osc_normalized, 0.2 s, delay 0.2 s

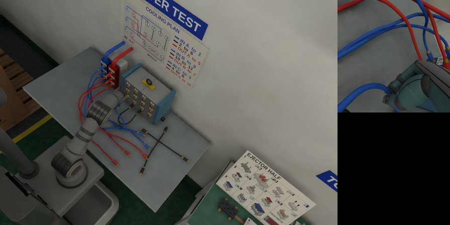R 535 163 53, 25 -27 -93, 5 96 -26, 4, tips 11 28 104, 16 41 105, 3 48 105. Base. Camera -76 -409 1392, 50 19 -84, 61 -77 19

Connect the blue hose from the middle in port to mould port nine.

[0.051, 0.003, 0.001, 0.003, 0.049, 0.002, 1.00, 0.001, 0.008, -0.003, 0.000, 0.000, 0.000, 0.000, 0.000, 0.000, 0.000, 0.000, 0.000]
